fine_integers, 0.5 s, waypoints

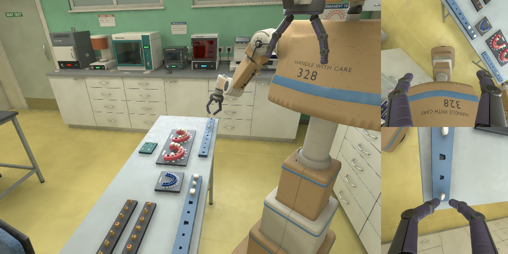R -130 -715 71, 16 -20 -97, 59 -77 26, 17, tips 0 -17 146, 0 16 147. L 281 -43 575, 0 0 -100, 0 -100 0, 126, tips 0 75 146, 0 -74 147. Base. Camera 880 218 679, -58 -67 -46, -75 67 -3
-12984,-71492,7079,27394,9301,1234,1685,0,-1712,14624,0,1633,14660,28072,-4332,57524,-31395,0,40,12610,0,7457,14601,0,-7404,14655,0,0,0

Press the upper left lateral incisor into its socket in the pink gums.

-13003,-71689,6237,27414,9274,1225,1701,0,-1735,14632,0,1665,14671,28125,-4371,57522,-31402,-3,25,12610,0,7457,14601,0,-7404,14655,-53,-5,1
